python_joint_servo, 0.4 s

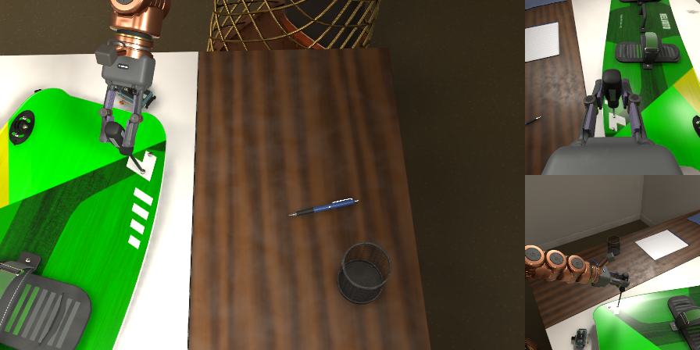R joints -41 11 23 21 65 -2 75, 753 305 224, 73 44 -53, 52 -86 0, 27. Torso joints 522. Camera 953 839 1082, -32 -33 -89, -70 72 -1
arm.servo_j([-0.720, 0.195, 0.394, 0.373, 1.133, -0.033, 1.314])
arm.gripper.move(0.027)
torso.move(0.522)

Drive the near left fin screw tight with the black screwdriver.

arm.servo_j([-0.395, 0.241, 0.197, 0.347, 1.082, 0.170, 1.454])
arm.gripper.move(0.001)
torso.move(0.519)
